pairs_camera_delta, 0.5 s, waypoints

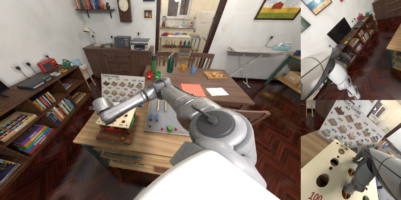R -250 110 749, 0 75 67, 20 -65 73, 49, tips 11 6 134, 16 95 136, 7 47 71, -11 38 69. L -511 263 47, 0 74 67, 84 36 -41, 104, tips 9 10 133, 25 -112 135, 6 -113 135, -11 -113 131. Base. Head -42 42. Camera 719, 0 -74 -67

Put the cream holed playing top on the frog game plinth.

R: position x=+0 y=+4 z=+4 grip=-15 thumb thumb_x=+2 thumb_y=+27 thumb_z=-2 index index_x=+1 index_y=-25 index_z=-2 middle middle_x=+0 middle_y=+0 middle_z=+0 ring ring_x=+0 ring_y=+1 ring_z=-1 | L: position x=+0 y=+0 z=+0 rotation rx=+0.0 ry=+0.2 rz=+0.3 | base forward=+0 left=+0 turn_left=+0.0
